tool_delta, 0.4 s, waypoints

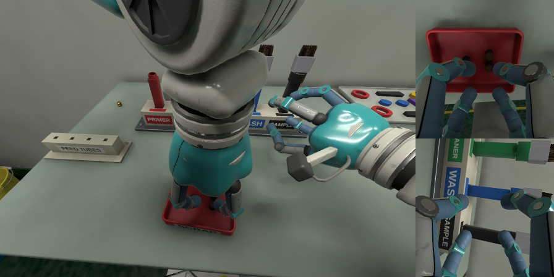R 136 162 218, -38 26 89, 56 -70 44, 50, tips 0 -32 123, 32 0 123, 0 31 123, -31 0 124. L 2 210 99, -1 100 1, 81 0 59, 30, tips 0 22 123, 22 0 123, 0 -22 123, -22 0 123. Base. Head 12 46. Camera 268, 0 72 69, 100 0 0

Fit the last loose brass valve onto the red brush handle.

R500500500500500500499t500500500i501500500m500499499r500500500 L564494433500500501499t500500500i500500500m500501499r499500500 B500500499
